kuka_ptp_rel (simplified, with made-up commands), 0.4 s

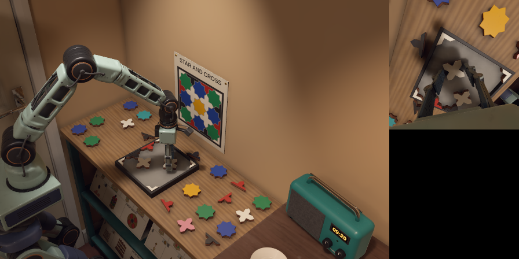R joints 25 36 5 97 -3 46 26, 512 -191 43, 1 0 -100, -71 -71 -1, 60. Torso joints 313. Base. Camera -299 -1237 1241, 52 58 -62, 75 -67 0

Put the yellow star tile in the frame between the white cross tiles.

PTP_REL {A1 0.03, A2 -0.88, A3 0.03, A4 -0.21, A5 0.15, A6 1.09, A7 -0.11}
GRIP(57.2)
